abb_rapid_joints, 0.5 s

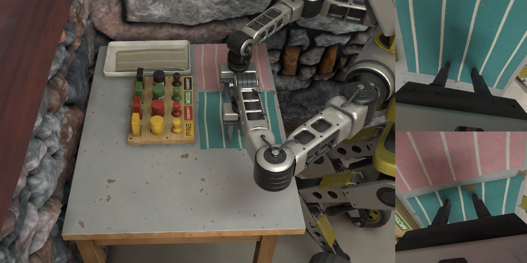R joints 94 -14 -99 62 -82 83 -49, 426 138 13, 0 0 -100, -82 -57 0, 50. L joints 85 77 -88 130 88 -89 -3, 326 289 13, 0 0 -100, -83 -56 0, 49. Torso joints 232. Base. Camera -52 1102 1004, 37 -57 -74, -84 -54 0
T_ROB_R: MoveAbsJ [94.1,-13.6,-98.8,62.4,-82.0,83.2,-49.4], vmax, fine, tool0;
T_ROB_R: g_MoveTo 50.4;
T_ROB_L: MoveAbsJ [85.1,76.8,-87.8,129.9,87.5,-88.6,-2.6], vmax, fine, tool0;
T_ROB_L: g_MoveTo 48.9;
Set_torso [232.0];
Set_base [0.0,0.0,0.0];

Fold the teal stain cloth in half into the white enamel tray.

T_ROB_R: MoveAbsJ [93.8,-13.9,-99.0,61.9,-82.1,83.2,-49.6], vmax, fine, tool0;
T_ROB_R: g_MoveTo 42.2;
T_ROB_L: MoveAbsJ [84.8,76.8,-88.0,130.0,87.1,-88.3,-2.5], vmax, fine, tool0;
T_ROB_L: g_MoveTo 41.4;
Set_base [0.1,0.0,0.0];
